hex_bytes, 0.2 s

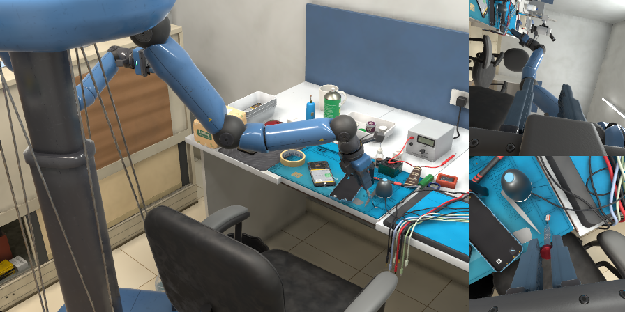R 348 912 1442, 36 92 18, 45 0 -89, 16. L -272 677 1884, 86 1 -52, 0 -100 -1, 35. Base. Camera 1774, -2 49 87, 100 4 0

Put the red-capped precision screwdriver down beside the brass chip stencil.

80A7E7806800800800E4F800800800800800800A1D800800800
